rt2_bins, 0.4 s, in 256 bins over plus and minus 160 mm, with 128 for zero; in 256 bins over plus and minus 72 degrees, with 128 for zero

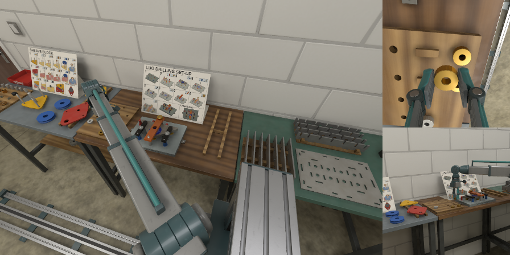R 625 -446 93, 0 0 -100, -13 99 0, 31. Base. Camera -21 93 786, 20 -67 -72, -96 -29 0

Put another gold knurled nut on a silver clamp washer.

0 62 111 148 128 128 149 199 128 128 128
